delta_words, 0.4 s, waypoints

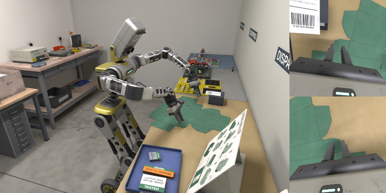R 221 667 1072, 45 88 -17, -54 12 -83, 22. L 414 638 1395, 33 88 -34, -54 -12 -83, 22. Base. Camera 1538, -1 42 91, 100 2 0

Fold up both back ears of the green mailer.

R down 1 near 1 tipaway 0 L right 10 down 30 near 8 tipaway 0 B500500500
